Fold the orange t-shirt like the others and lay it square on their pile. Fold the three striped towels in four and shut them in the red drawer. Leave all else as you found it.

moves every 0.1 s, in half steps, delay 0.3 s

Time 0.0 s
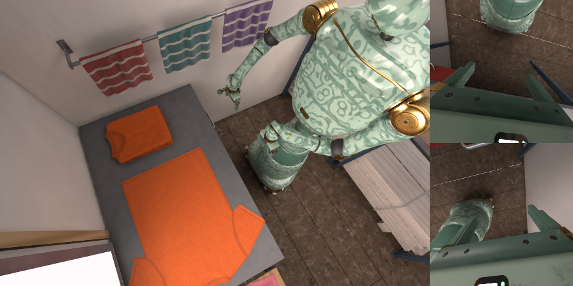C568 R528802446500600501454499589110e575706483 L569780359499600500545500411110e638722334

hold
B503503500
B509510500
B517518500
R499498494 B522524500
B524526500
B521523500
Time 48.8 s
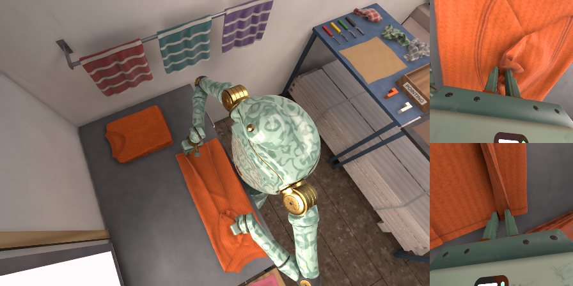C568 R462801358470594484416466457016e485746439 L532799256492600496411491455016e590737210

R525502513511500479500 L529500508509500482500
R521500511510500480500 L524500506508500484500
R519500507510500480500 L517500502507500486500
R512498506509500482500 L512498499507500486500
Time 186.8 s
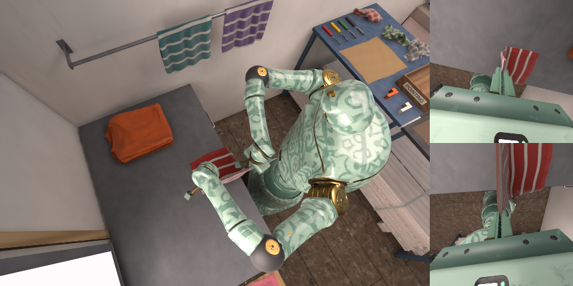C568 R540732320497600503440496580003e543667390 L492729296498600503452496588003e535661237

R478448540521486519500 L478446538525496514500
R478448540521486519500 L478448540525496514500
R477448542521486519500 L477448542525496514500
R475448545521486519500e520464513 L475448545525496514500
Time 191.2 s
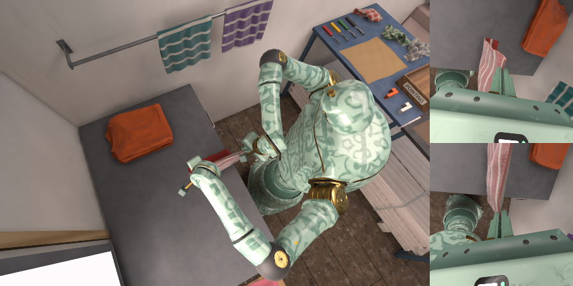C568 R532713330475594523432466565003e550652388 L483711306482594529451466580003e538661234

R517532469484512487500 L515532469482504489500
R517532469484510487500 L515532469482504489500
R517530469484510487500 L515530469482504491500e497492509
R517530469486512486500 L517532469482502491500
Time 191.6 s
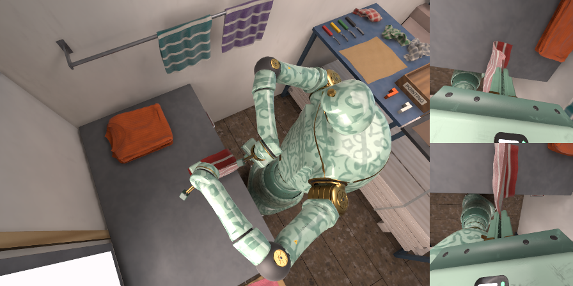C568 R535720323486598514435480574003e546659386 L487718299490598517451481585003e538661234

R517530471484512487500 L517530469482502489500
R517532471484510487500 L517532469482504489500
R515532469482508487500 L517532471482504489500
R517532469482508489500 L517532469480502491500
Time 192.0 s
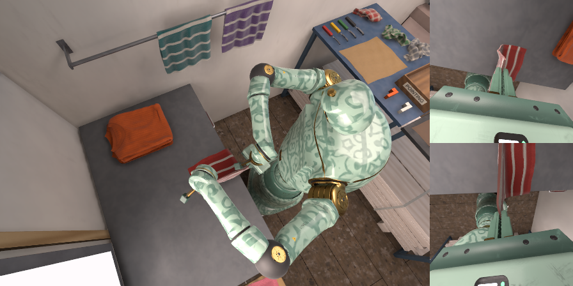C568 R539727316497600504440495580003e544666385 L490725292497600504452495588003e537660236

R517530469480508489500 L517530469480502491500
R517530469480508489500 L517530469480502489500e488514510
R517530469480508489500 L515530471480502489500e487518508
R517530469480508489500 L515532469480502491500e487518508
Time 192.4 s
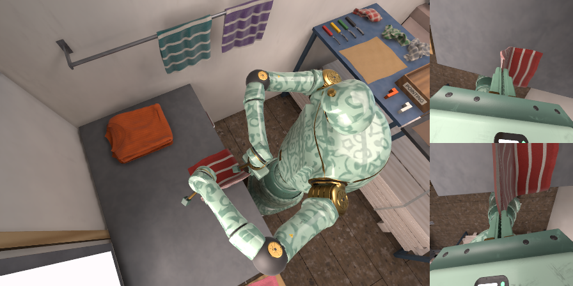C568 R542734309505599491446511584003e541675386 L493732285505599490454511588003e535660238

R517530471482508489500 L517530469480502491500e487520508
R517530471482508489500 L517530471480502489500e488518510
R515530471480508489500 L515530471480502489500e486520513
R514528473482508489500 L514528473482502491500e489518508
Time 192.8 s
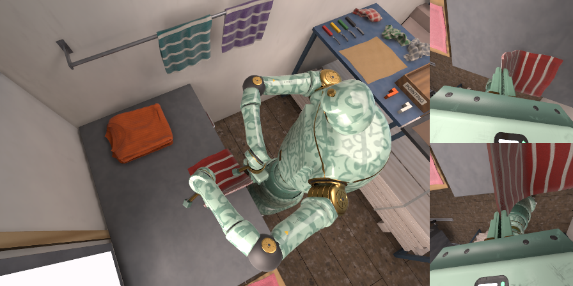C568 R545741302513596476453527584003e540685387 L496739279512596476457527586003e533665239

R510518484489506494500 L509516482489502496500e493512505
L505504493e496506503
hold
R502498500
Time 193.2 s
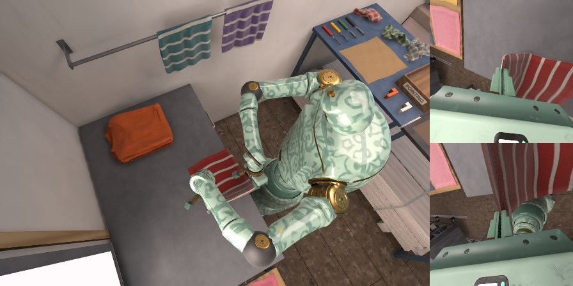C568 R548748297518591463460541582003e540695389 L499745273518591463460541582003e531668240

L500500500500500498500
hold
R500500502
hold
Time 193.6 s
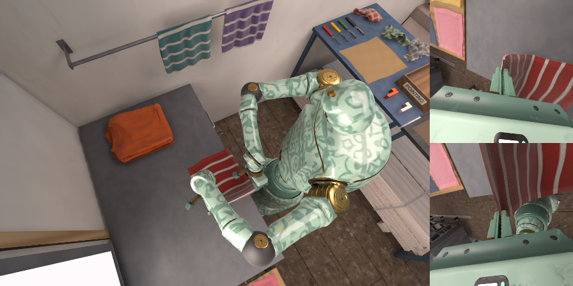C568 R548748296518591462460541582003e540695389 L499745272518591462461542582003e531668240

hold
hold
R500498500
hold
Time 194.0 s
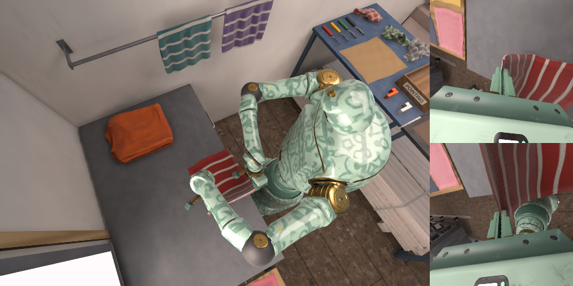C568 R548748296518591463460541582003e540695389 L499746272519591462461542582003e531668241

hold
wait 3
R497510517502500500500 L495510517502500502500
R489522532504500501500 L490522534505500503500
R484528539504500501500 L487526543505500503500
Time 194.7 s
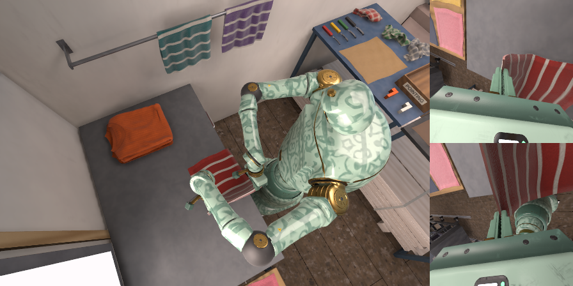C568 R548748296518591463460541582003e540695389 L499746272519591462461542582003e531668241

R484528539506500501500 L485526543507500505500
R486526539507500503500 L486528539507500505500
R486526537507498503500 L486528537507500505500
R486528537507500503500 L486528537507500503500
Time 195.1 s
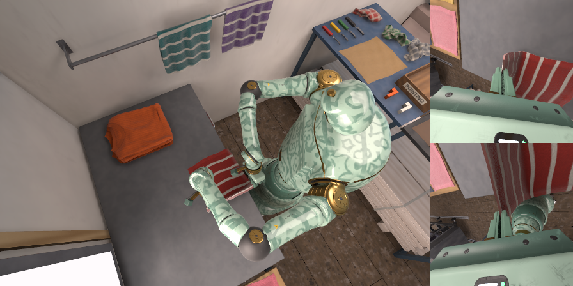C568 R546753303517592465460539583003e540697394 L497750279517592465460539583003e527673245

R484530535507500503500 L484528537507500503500
R484528535507500503500 L484530535507500503500
R484528535507500503500 L486530535507500505500
R484528535507500503500 L486530537507500505500
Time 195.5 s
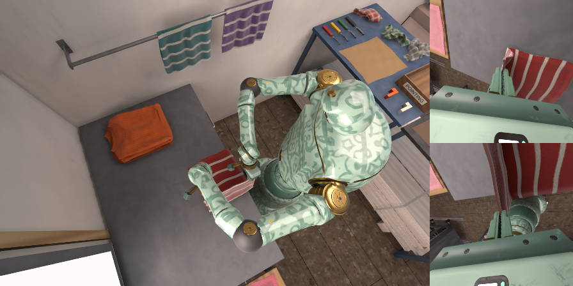C568 R542759311515594470459534585003e540699399 L493756287515594470459534585003e524678251

R484530537507500503500e503516520 L486530535507500503500
R484530537507500505500e505518519 L484530535507500503500
R486530535507500505500e505514517 L484532535507500505500
R483530533507500503500 L486532535507500505500
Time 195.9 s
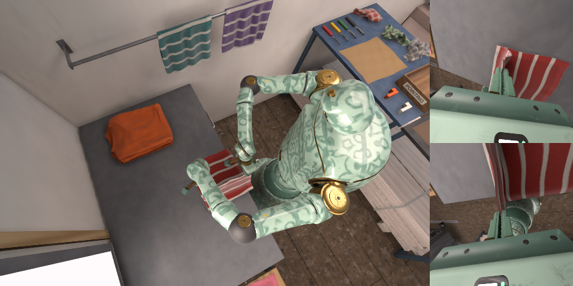C568 R539765318513596474458529586003e541701404 L490763295512596474458529586003e522683256

R484530535507502503500 L486532535507500505500
R484530535507502503500 L484530535507500503500
R484530535507500503500 L484530535507500503500
R486528535507500503500 L486530535507500505500
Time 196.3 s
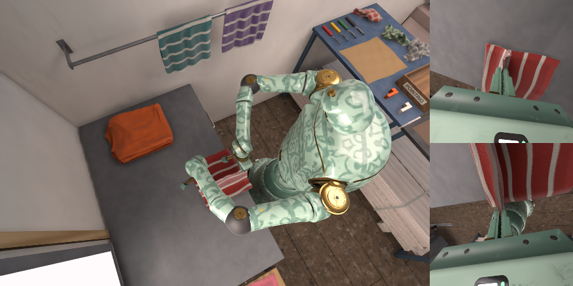C568 R535772326511597478457524587003e542704408 L487770303510597478457524587003e520689262

R486528535507500505500 L484530535507500505500
R484530535507500505500 L484530535507502505500
R484530535509500505500 L484530535509500505500
R484528535509500503500 L484530535509500505500
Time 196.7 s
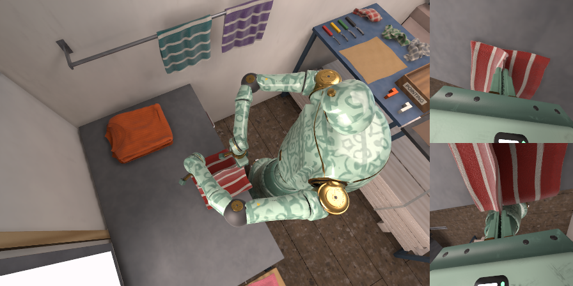C568 R532778334509598483457519588003e543707411 L483777310508598483457519588003e519695268

R484528535507500503500 L484530535507500505500
R482528536507500505500 L484530537507500505500
R484528535507500505500 L484528537507500505500
R484528537507500505500 L484528535509500505500
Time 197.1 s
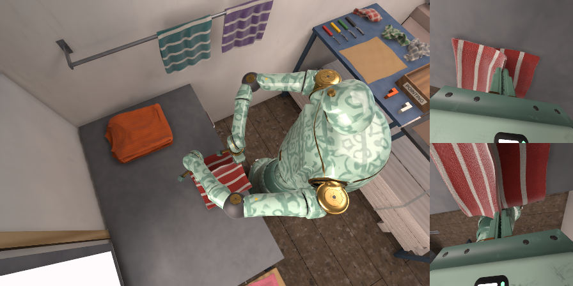C568 R528785341507599488457513589003e544709414 L479784318506599488457513589003e520701275

R484528537509500503500 L484530535509500505500
R484528535509500503500 L484528537507500505500
R484528535507500505500 L484528537507500505500
R484528535507500505500 L484530535507500505500
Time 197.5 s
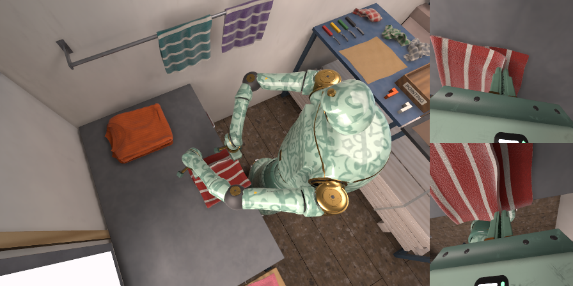C568 R524791349504600493456508590003e546711416 L475790326503600493456507590003e521708284

R485526533507500503500 L483528533507500505500
R491516520505500503500 L490516522
hold
hold
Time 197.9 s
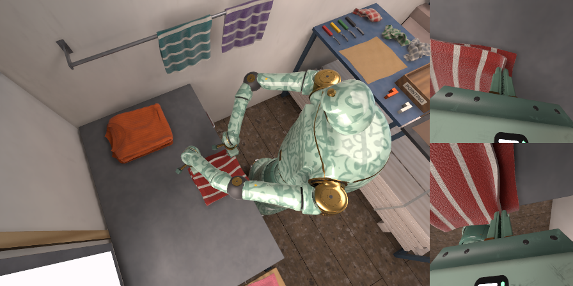C568 R521798357501600499456502590003e547714418 L472797334500600498456502590003e526715296

hold
hold
hold
hold
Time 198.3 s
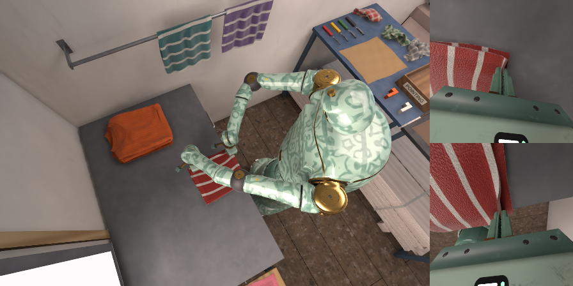C568 R520799359500600500456500590003e547714418 L471798335499600499456500590003e527715298

L500500502
hold
hold
hold
R500500500500500500513 L500498498502500500513
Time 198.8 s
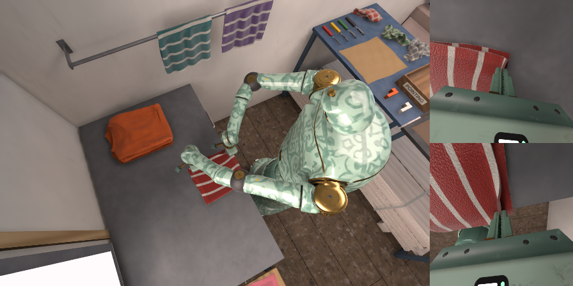C568 R520799359500600500456500590003e547714418 L471798336499600500456500590003e527716299

hold
L500498500500500500500
hold
hold
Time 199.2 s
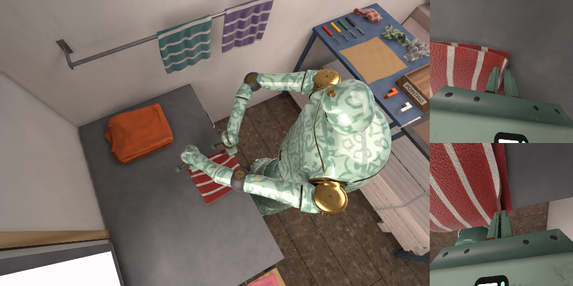C568 R520799359500600500456501590016e547714418 L471798335500600500456500590016e527716299

hold
R494498513509500505500 L494500513509500505500
R488498526517500507500 L488500524515500508500
R487498529520500509500 L488498524520500509500
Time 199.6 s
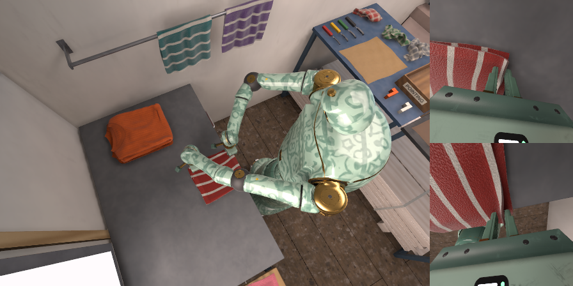C568 R520799359500600500456500590016e547714418 L471798336500600500456500590016e527716299

R488498524518500511500 L490498524520500509500
R491498518516500510500 L490498516516500510500
R496496511513500506500 L496496511513500506500
R501490506 L501490504509500503500
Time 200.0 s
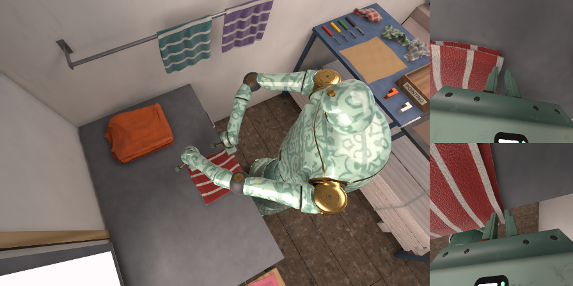C568 R517799364494599513457486589016e546712416 L468798341494599513457486589016e526716294

R504484501504500501500 L502484502
R504478501 L504474501
R506472501 L504468501
R506464501 L506462499
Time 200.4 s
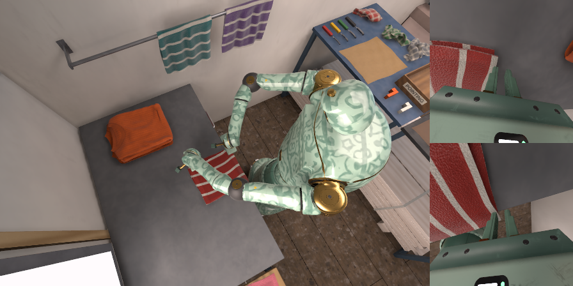C568 R517797366491598519457479588016e545710415 L468797342491598519457479588016e524715289

R506460499 L508456499
R508456497 L510450498
R508456499 L508450499
R506472499 L506468497
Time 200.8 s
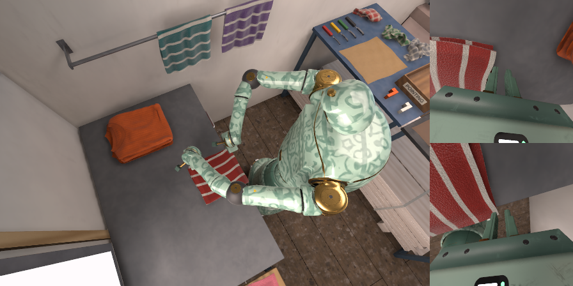C568 R518790366491598519457479588016e544705416 L469789342491598519457479588016e522710284

hold
hold
hold
hold
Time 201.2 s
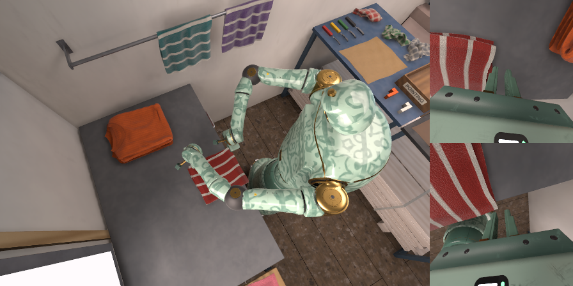C568 R519784365491598519457479588016e544701417 L470782342491598519457479588016e521706280

L505498505502502500500
L511500518508506499500
L520502535518510497500
L529498552530512497500e502514486
L540490568540516497500e503516481
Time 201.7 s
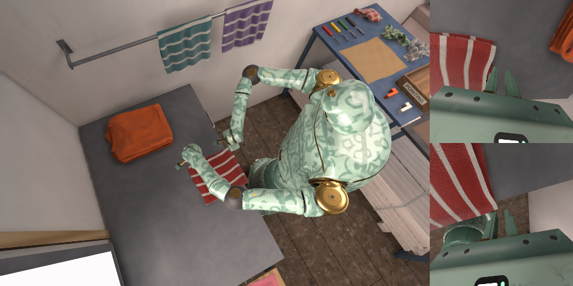C568 R519784365491598519457479588016e544701417 L471782343492598520458478588016e521706280

L546480581548516498500e507524479
L546462592559514498500e508532476
L542444592565510501500e511536472
L533422586572504506500e514540465
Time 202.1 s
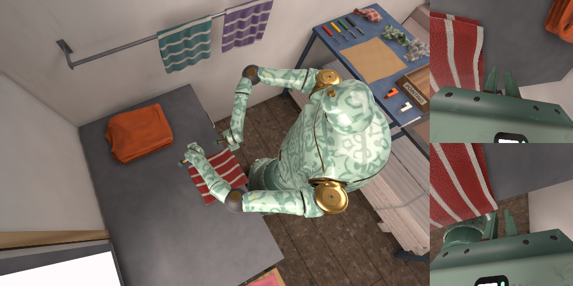C568 R519784365491598519457479588016e544700417 L477781355497590543467459585016e522710277

L519400574575494510500e518542462
R502498500 L501386553575482512500e522546460
L480376524573470514500e527548457
L458378491565456513500e531548454
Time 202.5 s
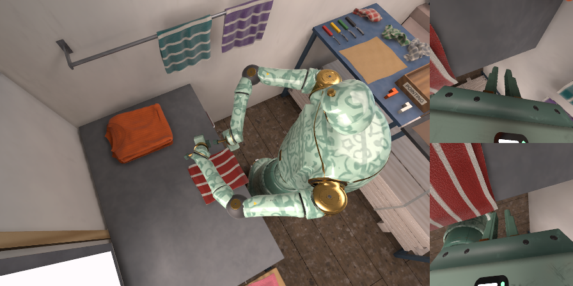C568 R519784365491598519457479588016e544701417 L485768374499560580472423557016e524718270

L440390457554446509500e535548454
L431412426543438505500e539548453
L428436400530434499500e543546452
L438468383513434492500e543542454
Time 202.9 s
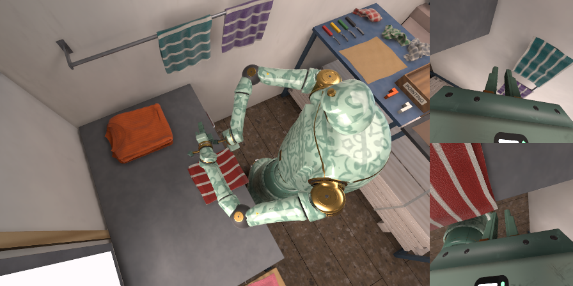C568 R519784365491598519457479588016e544701417 L480743377473514595473404507016e530726261

L450496371500438486500e545536454
L468518370489444482500e545532456
L489534376480452477500e544526458
L509546383471462472500e542522460
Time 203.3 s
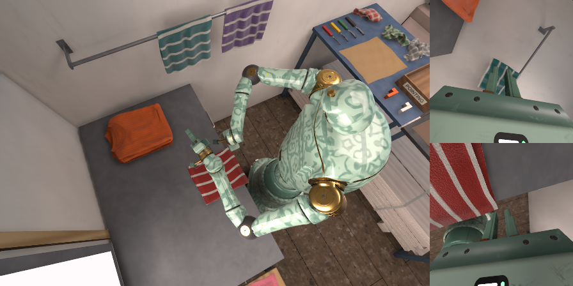C568 R519784365491598519457479588016e544701417 L466732356432501574475406478016e538734250

L525550394466474469500e540516463
L539550406464482469500e537512465
L547546419463490472500e533508468
L551540431463498474500e530506473
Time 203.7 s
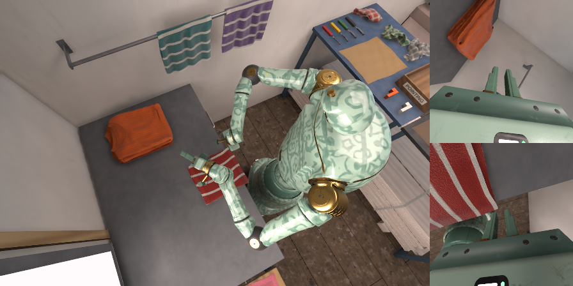C568 R519784365491598519457479588016e544701417 L464739330415524547465408484016e547738241

L551534443468504477500e526504475
L549526453472506480500e523502480
L541520465477506486500e518502485
L532512474482506489500e512500490
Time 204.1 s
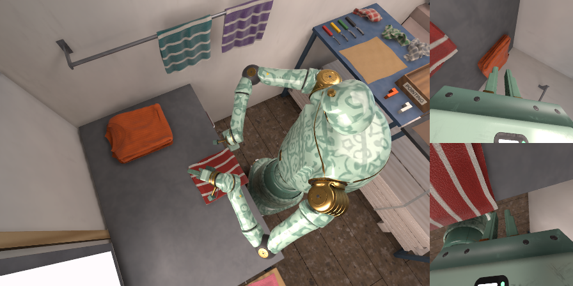C568 R519784365491598519457479588016e544701417 L474749313420551533448415506016e554739234

L521508482487504492500e507500493
L511504490
L504502497498500498500
hold
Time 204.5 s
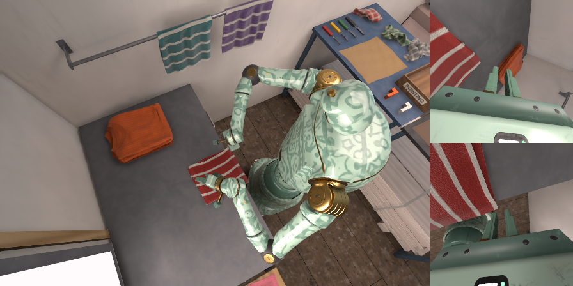C568 R519784365491598519457479588016e544700417 L482752306427563528441422521016e557739231

hold
hold
B500498500
B499492501
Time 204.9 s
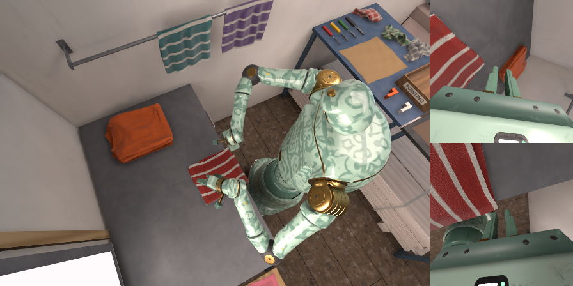C568 R519784365491598519457479588016e544701417 L482753306428564526440423522016e557739231

B498483502
B497474503
B496465503
B495458504
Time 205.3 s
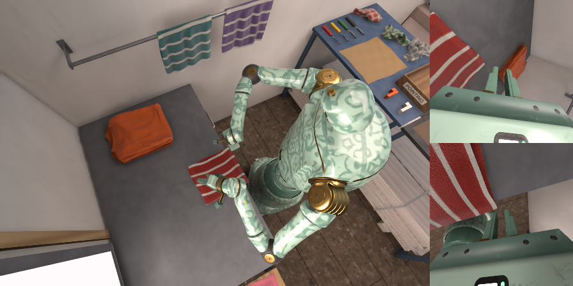C568 R520784368491598520457479588016e544701420 L483753308428564526439423522016e558739235

B494452505
B494447505
B494444505
B493443506
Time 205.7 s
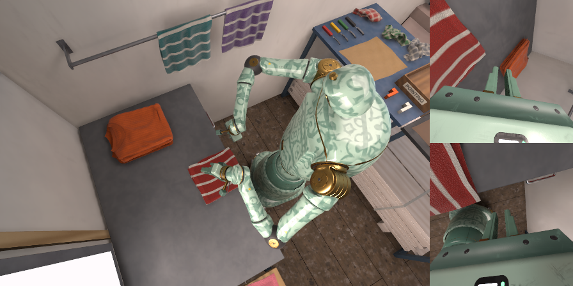C568 R524784384491598519456479587016e548701436 L489753323428564526439423521016e564739251

B493443506
B494445505
B494449505
B494454505
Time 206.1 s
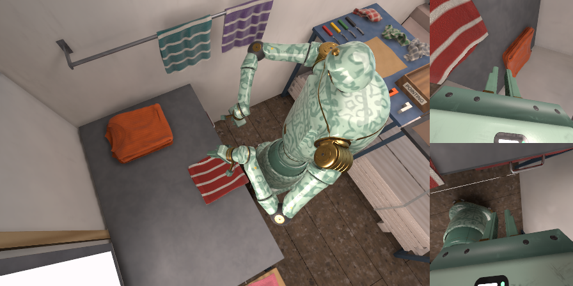C568 R530784406491598519454479586016e553701458 L496753345427564524439423520016e573739273

B495460504
B497468503
B498477502
B498486501
